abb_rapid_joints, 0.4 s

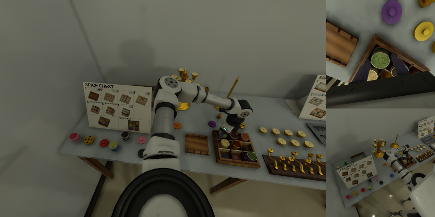R joints -3 94 108 97 88 72 49, 614 -359 64, 0 0 -100, 61 -79 0, 56. Torso joints 686. Base. Head 0 48. Camera 249 0 696, 67 0 -74, 0 -100 0
MoveAbsJ [-2.8,94.1,108.2,97.5,88.0,71.5,48.7], vmax, fine, tool0;
g_MoveTo 55.5;
Set_torso [685.9];
Set_base [0.0,0.0,0.0];
Set_head [0.0,48.1];

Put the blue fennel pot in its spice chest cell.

MoveAbsJ [-12.5,99.3,104.8,107.9,85.3,73.3,48.9], vmax, fine, tool0;
Set_head [0.1,48.2];
